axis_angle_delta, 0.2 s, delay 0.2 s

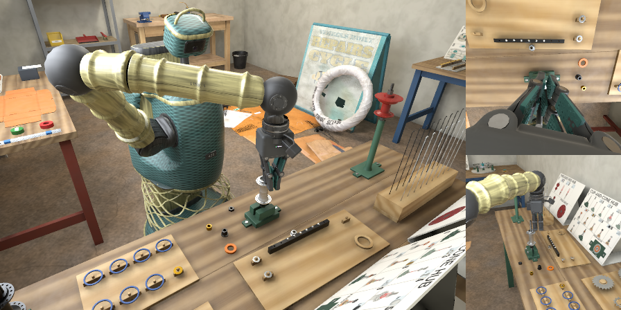R 691 -177 165, 2 0 -100, -47 -88 -1, 5. Base. Camera 1081 -671 622, -63 58 -52, 67 74 0

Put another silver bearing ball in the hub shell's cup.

position: -0.9 -0.3 -0.2; rotation: 0.02 0.00 -1.00 5.2; gripper: 0.2
base: 0.0 0.0 0.0
